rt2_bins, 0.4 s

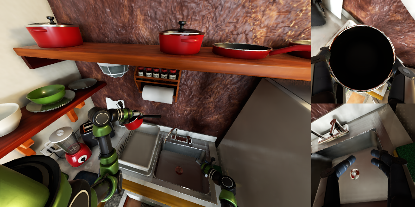R 572 -222 239, 74 7 -67, -13 -96 -24, 36, tips 0 -27 146, 12 26 146, -12 26 146. L 531 289 600, 58 3 -81, 47 -83 31, 118, tips 0 68 146, 12 -68 147, -12 -65 147. Camera 119 24 1069, 77 21 -60, 26 -96 0

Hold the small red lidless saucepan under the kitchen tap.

0 128 128 128 128 128 128 183 128 128 128 128 128 128 128 128 128 131 73 72 139 137 129 46 128 128 128 128 128 128 128 128 128
